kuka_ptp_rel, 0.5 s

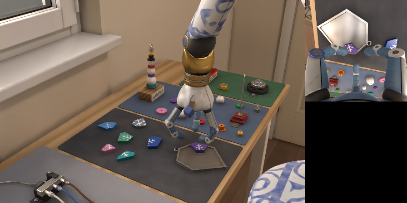R joints 3 30 -19 121 21 34 -23, 427 -114 819, -1 5 -100, 97 -25 -2, 44, tips 0 -30 133, 26 15 133, -26 15 133. Torso joints 492. Base. Camera 114 586 1322, 47 -75 -47, -85 -52 -1

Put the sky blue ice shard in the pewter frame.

PTP_REL {A1 -10.54, A2 14.96, A3 -10.40, A4 -25.56, A5 9.40, A6 14.38, A7 42.67}
GRIP(44.3)
SET_torso({t1 0.8})
